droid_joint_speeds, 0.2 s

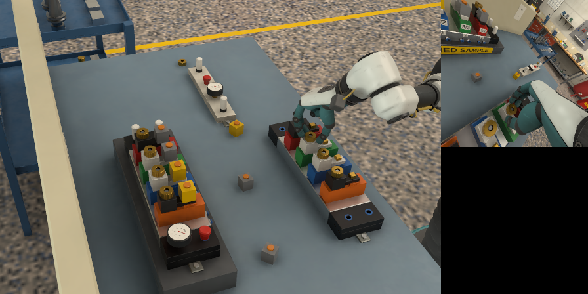R joints 51 -5 61 -41 -102 73, 605 -285 113, -1 1 -100, 16 -99 -1, 27, tips 16 26 124, 24 68 125, 6 69 125, -10 43 56, -22 42 51. Torso joints 354. Base. Camera 1391 294 858, -51 -57 -64, -76 65 3

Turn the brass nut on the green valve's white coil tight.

[-0.49, 0.14, 1.05, 0.65, 0.56, -1.80, 0.71, 0.002, -0.006, 0.000, 0.000, 0.000, 0.000, 0.000, 0.000, 0.000, 0.000, -0.011, 0.021, -0.004, -0.001, 0.017, 0.000, 0.000, 0.000, 0.00]
